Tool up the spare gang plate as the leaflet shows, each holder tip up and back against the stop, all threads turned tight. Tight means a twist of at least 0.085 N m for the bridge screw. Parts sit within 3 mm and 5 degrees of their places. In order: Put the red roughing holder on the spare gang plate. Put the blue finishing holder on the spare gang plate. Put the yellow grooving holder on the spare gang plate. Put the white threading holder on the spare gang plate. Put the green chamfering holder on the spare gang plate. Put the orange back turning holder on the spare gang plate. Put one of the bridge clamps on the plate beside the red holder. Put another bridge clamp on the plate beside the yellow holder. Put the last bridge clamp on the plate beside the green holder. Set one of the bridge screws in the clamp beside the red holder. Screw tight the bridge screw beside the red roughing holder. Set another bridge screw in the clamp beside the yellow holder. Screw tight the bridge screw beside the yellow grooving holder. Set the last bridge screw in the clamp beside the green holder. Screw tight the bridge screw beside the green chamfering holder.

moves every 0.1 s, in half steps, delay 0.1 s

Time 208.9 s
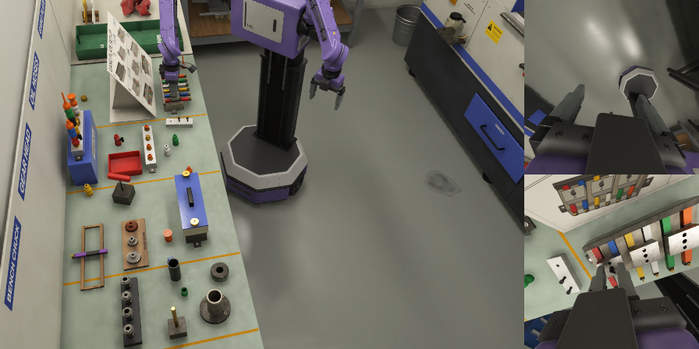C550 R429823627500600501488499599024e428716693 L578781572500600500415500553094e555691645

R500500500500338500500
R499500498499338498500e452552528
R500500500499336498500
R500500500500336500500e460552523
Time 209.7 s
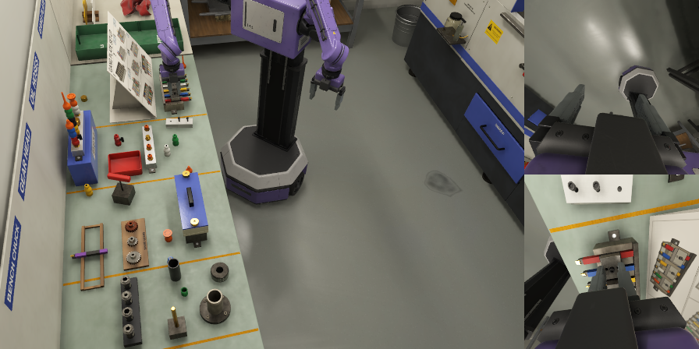C550 R429822627500600500406500466024e414731701 L579781572500600500415500553094e555691645

R500500500499338498500
R500500500499336498500
R500500500499336498500e484542512
R500500500498336501500
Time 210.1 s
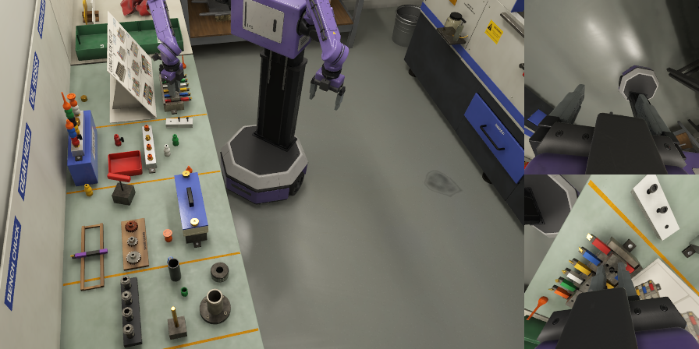C550 R429822627500600500467500405024e411738703 L579781572500600500415500553094e555691645

R500500500498338501500
R500500500498338501500e489538509
R500500500500338500500
R500502500500336500500
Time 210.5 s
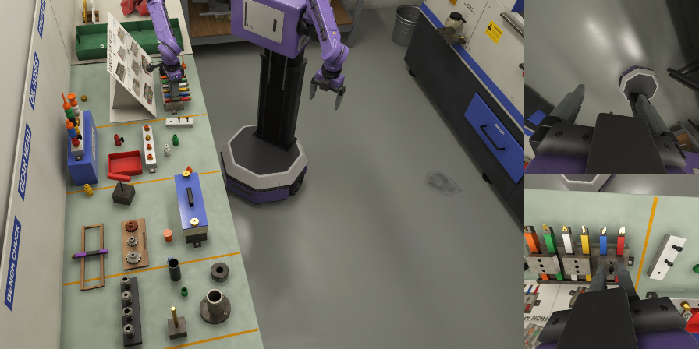C550 R429822627500600500553500415024e409744705 L579781572500600500415500553094e555691645

R498504501500336500500e492536507
R498504501500336500500
R501504502500344500500
R500504500500386500500e496528505
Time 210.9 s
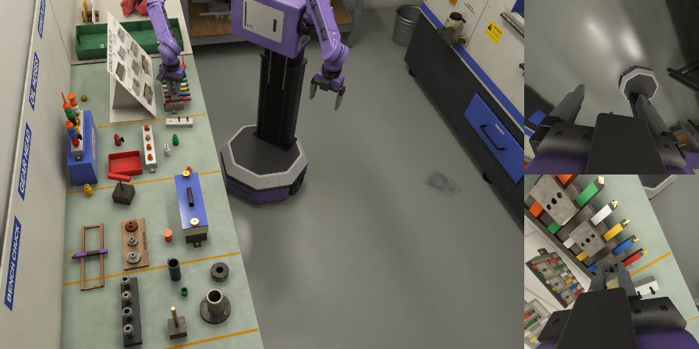C550 R429823627500600500599500489024e408749706 L579781572500600500415500553094e555691645

R501502502
hold
R500500500500492500500
hold
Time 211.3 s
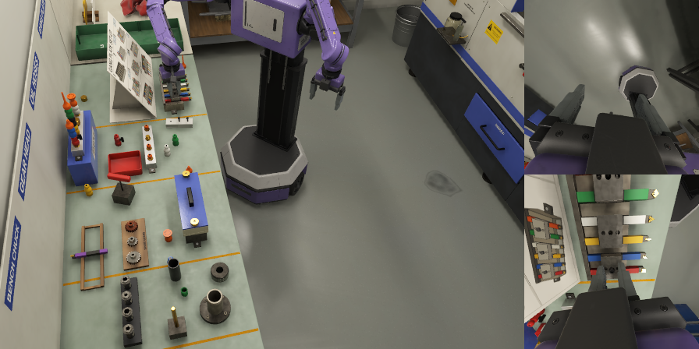C550 R429823627500600500593500537024e407753706 L579781572500600500415500553094e555691645

hold
hold
R500500500500550500476
R500500500500600500500
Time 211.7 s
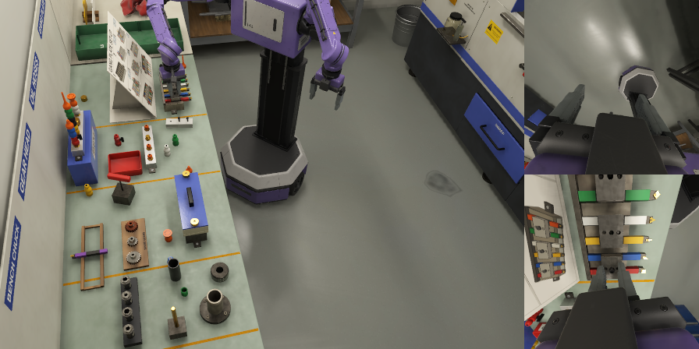C550 R429823627500600500593500538024e407753706 L579781572500600500415500553094e555691645

R500500500500640500500e504474495
R500500500500656500500
R500500500500662500500
R500500500500664500500e508468493
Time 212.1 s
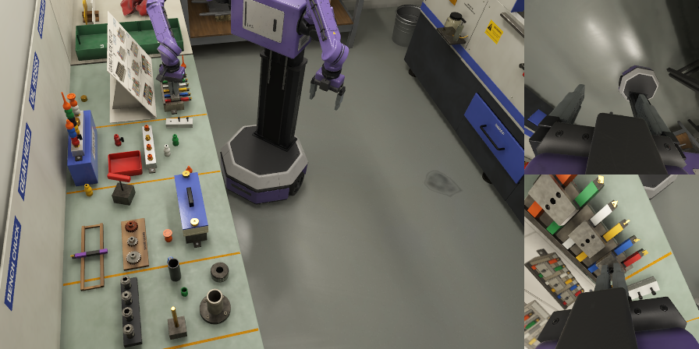C550 R429823627500600500594500467009e408749706 L579781573500600500415500553094e555691645

R500500500500664500500
R500500500500664500500e509466495
R500500500500662500500
R500500500500662500500e512466488
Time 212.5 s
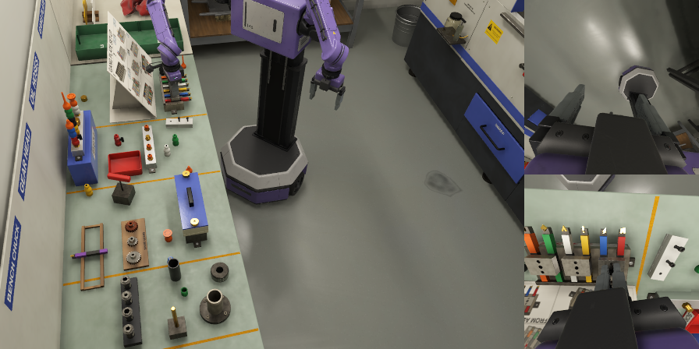C550 R429823627500600500533500406009e409744705 L579781573500600500415500553094e555692645

R500500500500664500500
R502500499500664500500e515464489
R502500499500664500500
R502500499502664499500e520460483
